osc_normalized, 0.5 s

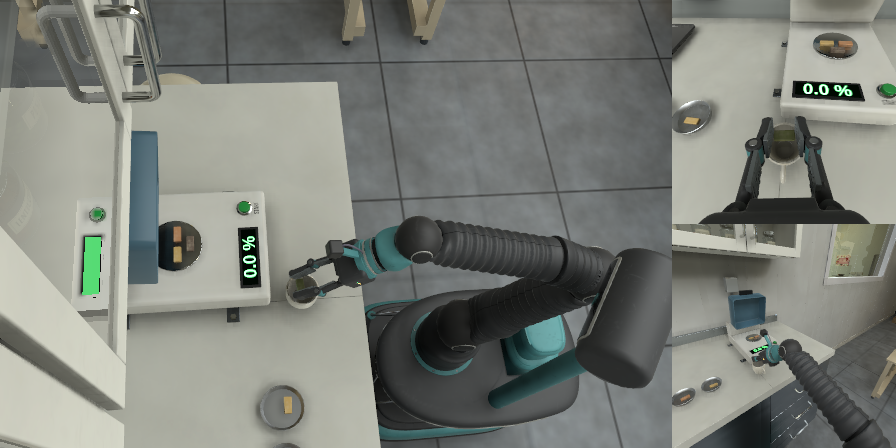R 473 -4 989, 82 9 -57, 11 -99 0, 27. Camera 572 366 2127, -14 -39 -91, -99 10 11

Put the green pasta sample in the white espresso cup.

[-0.017, 0.010, -0.055, 0.000, 0.000, 0.000, 0.51]
